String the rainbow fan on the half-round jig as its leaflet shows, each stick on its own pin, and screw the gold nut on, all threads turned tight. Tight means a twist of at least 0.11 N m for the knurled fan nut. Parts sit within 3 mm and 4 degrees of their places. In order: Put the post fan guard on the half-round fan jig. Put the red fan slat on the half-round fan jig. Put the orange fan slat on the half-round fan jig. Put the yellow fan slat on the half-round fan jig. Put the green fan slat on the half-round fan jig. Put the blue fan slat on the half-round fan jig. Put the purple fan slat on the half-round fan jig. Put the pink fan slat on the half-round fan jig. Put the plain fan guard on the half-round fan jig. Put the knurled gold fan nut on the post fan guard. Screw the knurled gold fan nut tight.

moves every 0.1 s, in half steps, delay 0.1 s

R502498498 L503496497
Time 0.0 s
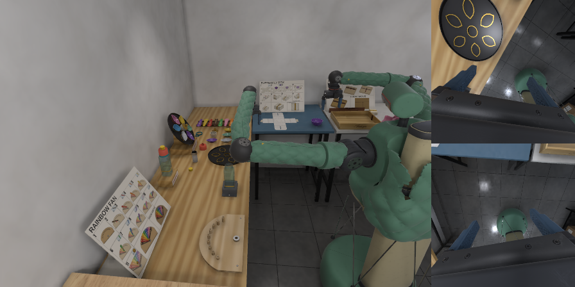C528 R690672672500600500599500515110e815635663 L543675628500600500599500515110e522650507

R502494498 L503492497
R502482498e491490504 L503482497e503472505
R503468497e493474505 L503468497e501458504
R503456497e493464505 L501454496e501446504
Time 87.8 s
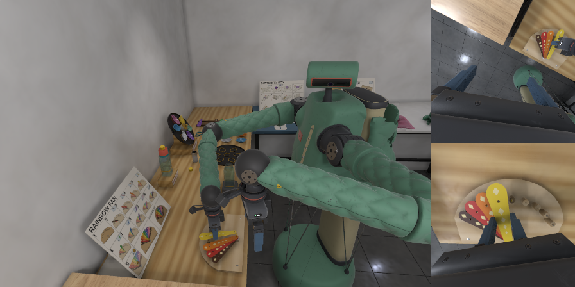C528 R485721447500600500487500599030e486655574 L517642378500600500490500600110e637617350

R508502502
R504502501
R502502500
R502502502
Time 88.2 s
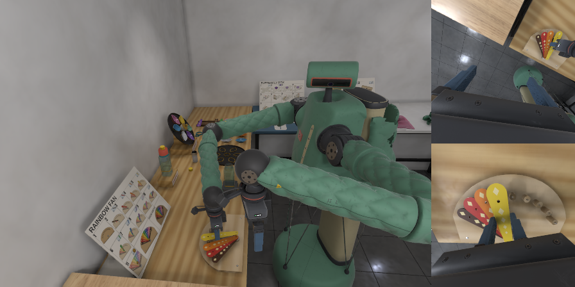C528 R486722447500600500487500599030e486656574 L517642378500600500490500600110e637617350

R502502502
hold
R502502502
R502502502
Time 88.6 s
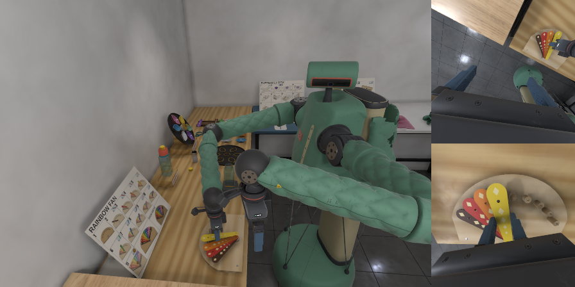C528 R486723447500600500487500599030e486657573 L517642378500600500490500600110e637617350

hold
hold
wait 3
R502504502
R502510502
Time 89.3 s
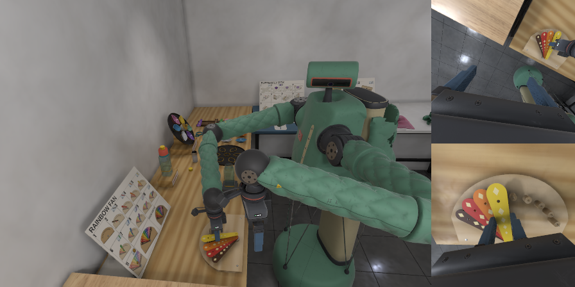C528 R486724447500600500487500599030e486657573 L517642378500600500490500600110e637617350

R502508500
R502504500
R502504502
R502504502
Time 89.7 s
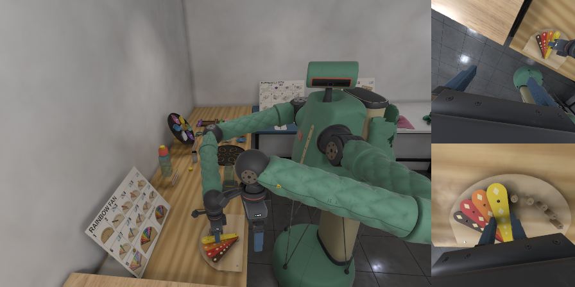C528 R486726447500600500487500599030e486658573 L517642378500600500490500600110e637617350

R502502502
R503502503500500500510
R503500503500500500508
hold
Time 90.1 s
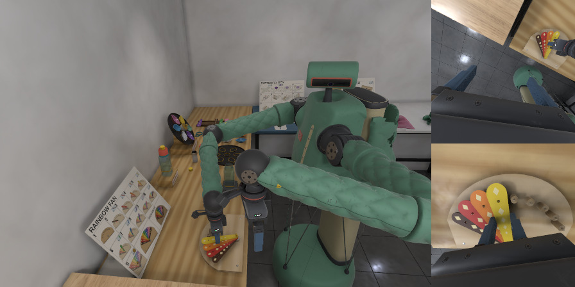C528 R486727447500600500487500599030e486659573 L517642378500600500490500600110e637617350

hold
hold
hold
R502486502
R502470502
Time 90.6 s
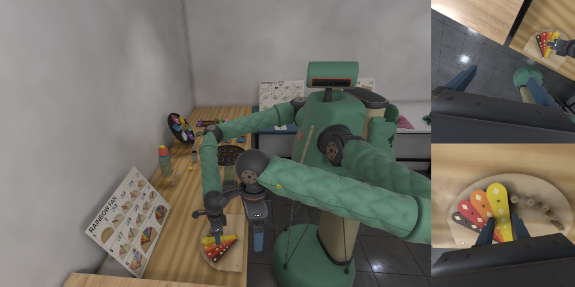C528 R486727447500600500487500599038e486659573 L517642378500600500490500600110e637617350

R502462502
R501462506500502500500
R498464526500508500500
R495468548500512500500
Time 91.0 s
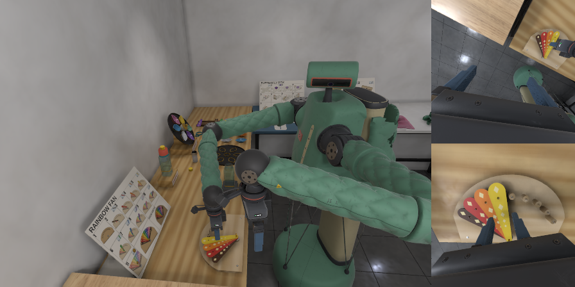C528 R486720448500600500488500599038e486655574 L517642378500600500490500600110e637617350

R491470578500520500500
R489468602500528500500
R487466620500534500500
R487468628500540500500
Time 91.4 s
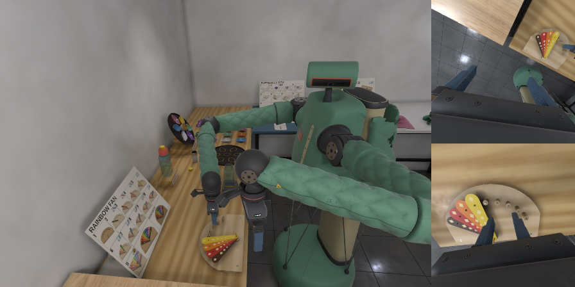C528 R484714466500600500506500600038e483652590 L517642378500600500490500600110e637617350

R488470637500546500500
R488474635500548500500
R487476639502552498500
R487480639502556498500
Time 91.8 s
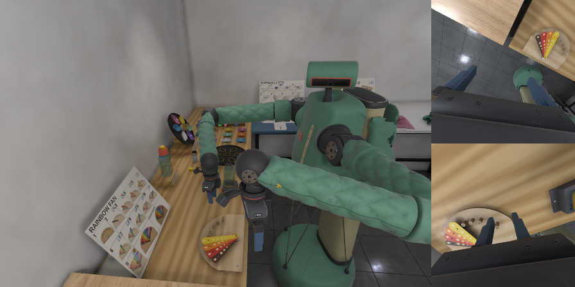C528 R481708495499600499539501592038e483649618 L517642378500600500490500600110e637617350

R489482639500558500500
R491486638500558500500
R494490636500560498500e540498616
R496496636500562498500e547500617
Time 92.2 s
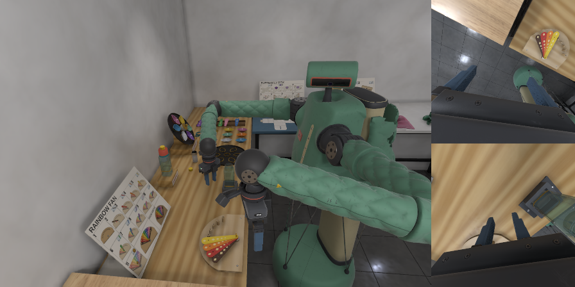C528 R479705525499600500575501566038e489648648 L517642379500600500490500600110e637618350

R498504637502564500500e554502617
R501512640502568500500e563512619
R504516638500570500500e571510614
R509524633500568498500e574508607
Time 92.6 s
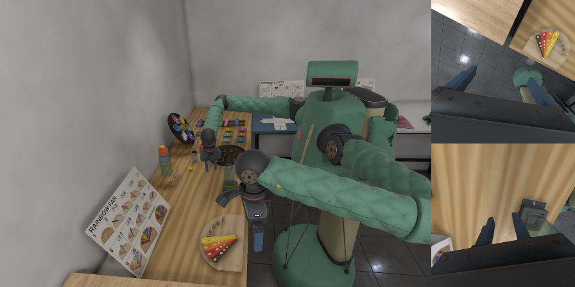C528 R479706555499600500597501522038e503648676 L517642378500600500490500600110e637618350

R510530638500572498500
R511526632500570500500
R512522636502572500500
R512514636502572500500
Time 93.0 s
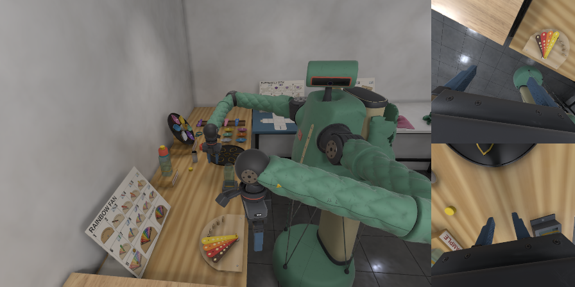C528 R482713584500600500595500469038e522650700 L517642378500600500490500600110e637618350

R508502637500572500500e604492583
R506494635500572500500e601482572
R504486636500574500500e602482564
R506482639500574500500
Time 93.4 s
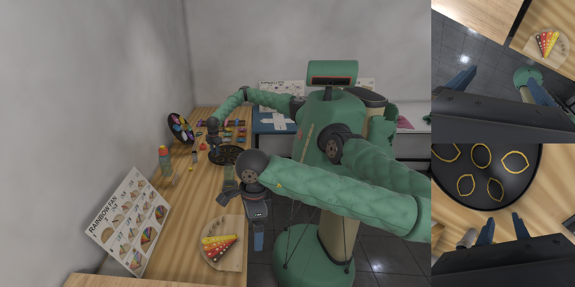C528 R483714614500600500564500423038e546649719 L517642378500600500490500600110e637618350

R508476639500572500500
R509480640502574500500
R510480636502572500500
R510480638500572500500
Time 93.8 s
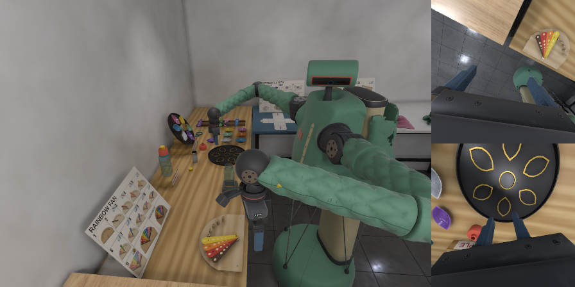C528 R485709643500600500514500401038e572646731 L517642378500600500490500600110e637618350

R512484636500570500500
R515488635500568500500
R514492637500566500500
R512496638502564500500
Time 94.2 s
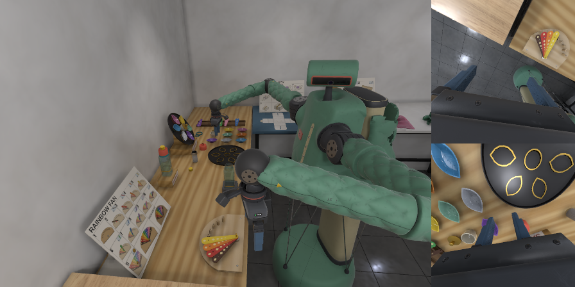C528 R488706673500600499462499408038e595642737 L517642379500600500490500600110e636618350

R510500638502564500500e557496509
R508502635500562500500e548500507
R508504635500558500500e540500505
R508506639502558500500e533498501
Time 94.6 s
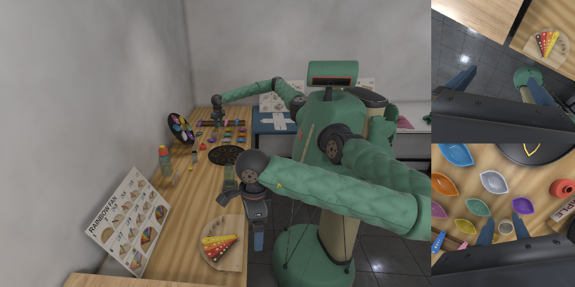C528 R490707703500600499423500436038e610641739 L517642379500600500490500600110e636617350

R506508635502556500500e524498501
R508510635500552500500e514500501
R506512637500550500500e506500499
R505512632502546500500e496502501
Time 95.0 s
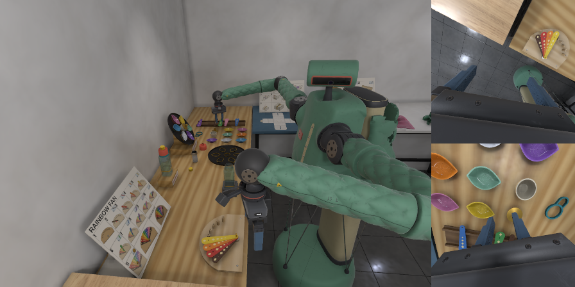C528 R492709733500600499404500472038e617640739 L517642379500600500490500600110e636617350

R505512624502540500500
R504512612502534500500
R504512593502526500500
R503510577502520500500
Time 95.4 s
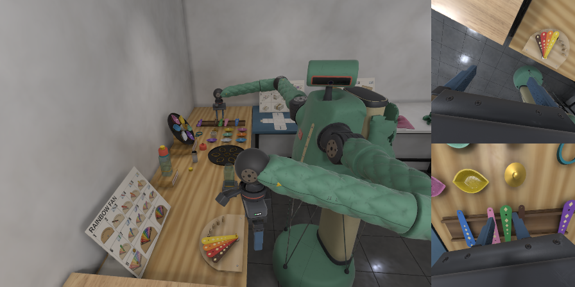C528 R493713759500600499400500501038e617640739 L517642379500600500490500600110e636617350

R501510558502514500500
R500510543502510500500
R502512529502508500500
R502514519502506500500
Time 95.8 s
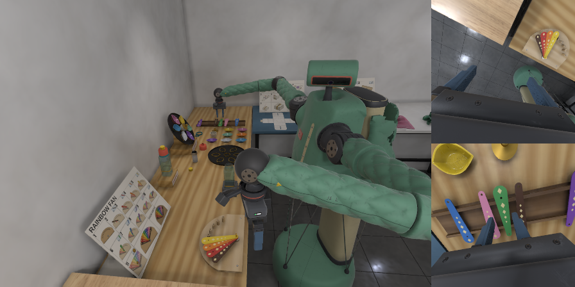C528 R494716772500600500401500512038e614640739 L517642379500600500490500600110e636617350

R502516509
R502516500
R502512498
R502506498
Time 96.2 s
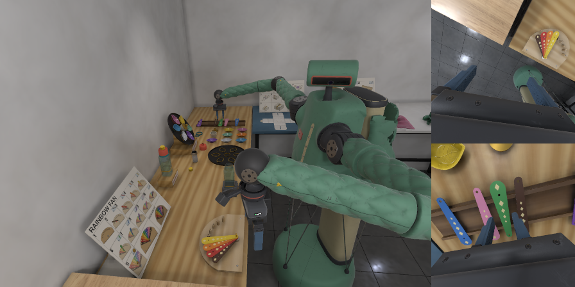C528 R494720774500600500401500514038e613640739 L517642379500600500490500600110e636617350

R500502498
R500500498
R502500498
R502498498
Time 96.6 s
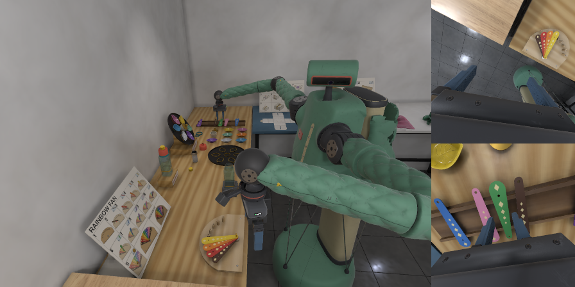C528 R494722774500600500401500513038e612640739 L517642379500600500490500600110e636617350

hold
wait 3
R501494494
hold
hold
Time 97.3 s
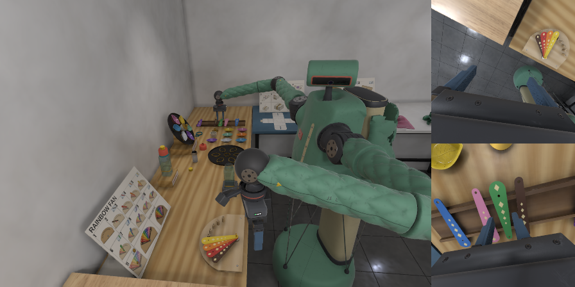C528 R494722773500600500401500513038e613640739 L517642379500600500490500600110e636617350

hold
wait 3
R500502498
R500510498
R500516498
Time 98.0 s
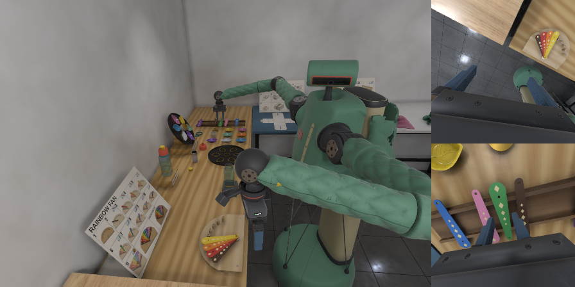C528 R493723773500600500401500513038e612640739 L517642379500600500490500600110e636617350

R500520498
R500520498
R502520498
R502514500
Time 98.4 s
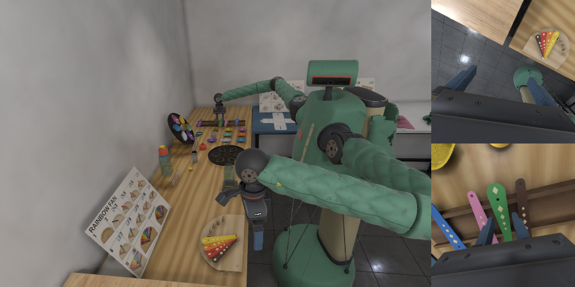C528 R493728773500600500401500513038e611641739 L517642379500600500490500600110e636617350

R502510500
R502504498
R502502498
hold
